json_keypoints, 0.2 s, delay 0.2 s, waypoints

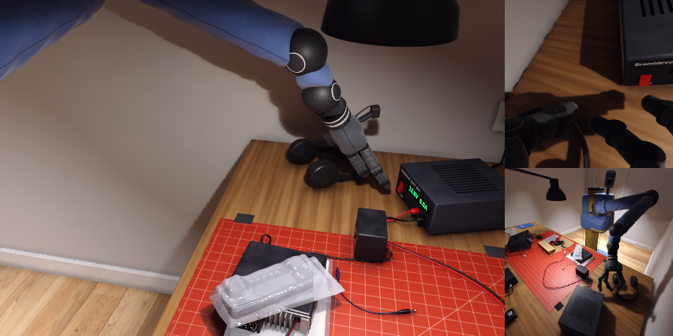R 677 -906 64, 41 -47 -78, -90 -33 -27, 43, tips 0 -24 177, 15 73 178, -15 11 178. Camera -261 -826 571, 84 19 -50, 22 -98 0
{"arm": {"points": [627.7, -849.5, 157.7, 705.4, -895.6, 72.7, 648.4, -916.5, 55.4], "thumb": [0.0, -24.0, 176.7], "index": [15.2, 72.6, 178.0], "middle": [-15.2, 10.6, 178.1]}}

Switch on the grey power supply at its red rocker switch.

{"arm": {"points": [628.8, -849.6, 158.3, 706.2, -895.3, 72.8, 648.8, -915.9, 55.2], "thumb": [0.0, -24.6, 176.2], "index": [15.2, 72.4, 178.0], "middle": [-15.2, 10.6, 177.6]}}
